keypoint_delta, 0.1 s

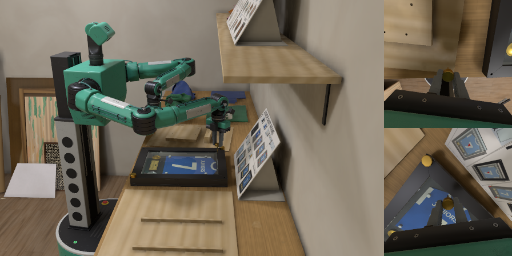R 119 717 1641, 0 100 0, 79 1 -62, 24. L -208 716 1885, -1 100 0, -25 0 -97, 24. Base. Camera 831, 0 36 93, 100 1 0

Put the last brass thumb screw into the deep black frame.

R504500451517501481484500516 L486501463510499522495499477 B500500500
